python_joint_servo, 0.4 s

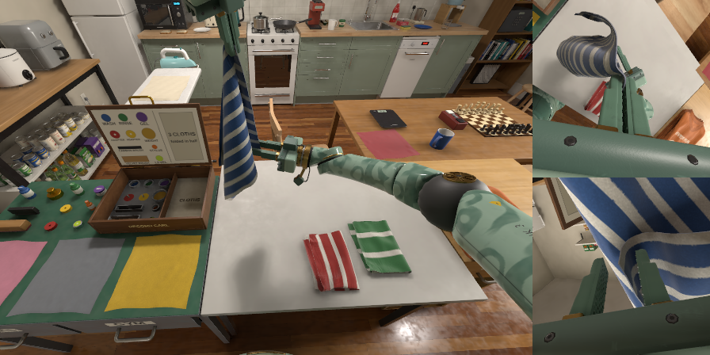R joints 71 16 -98 47 7 50 42, 617 23 1124, 31 95 -2, -95 31 -1, 31. L joints 127 8 -110 55 147 -99 -71, 581 66 1399, 32 -8 -95, 54 -81 25, 2. Torso joints 484. Base. Head 0 46. Camera 108 0 1523, 70 0 -72, 0 -100 0
right.servo_j([1.234, 0.272, -1.710, 0.819, 0.114, 0.873, 0.729])
right.gripper.move(0.031)
left.servo_j([2.215, 0.146, -1.920, 0.968, 2.564, -1.727, -1.236])
left.gripper.move(0.002)
torso.move(0.484)
base.move(0.000, 0.000, 0.000)
head.move(0.000, 0.800)

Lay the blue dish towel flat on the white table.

right.servo_j([1.231, 0.271, -1.707, 0.815, 0.114, 0.879, 0.726])
right.gripper.move(0.022)
left.servo_j([2.215, 0.146, -1.921, 0.968, 2.564, -1.727, -1.234])
left.gripper.move(0.000)
